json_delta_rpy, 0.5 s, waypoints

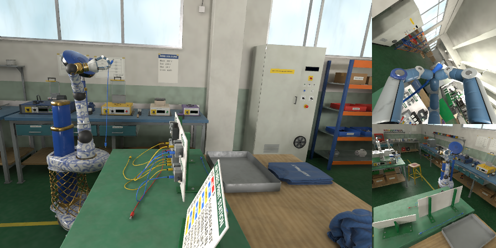R 349 -32 647, 73 66 19, 51 -71 50, 5, tips 0 -10 133, 9 5 131, -8 6 133. Base. Camera 1354 -1438 647, -28 93 -24, 95 30 4

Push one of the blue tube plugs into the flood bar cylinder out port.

{"arm": {"position": {"x": 0.0, "y": 0.2, "z": 0.0}, "grip": 0.00, "thumb": {"thumb_x": 0.0, "thumb_y": 2.5, "thumb_z": -1.7}, "index": {"index_x": 0.1, "index_y": -0.3, "index_z": -0.2}, "middle": {"middle_x": 3.0, "middle_y": -2.8, "middle_z": -2.3}}, "base": {"forward": 0.3, "left": -19.7, "turn_left": 3.5}}
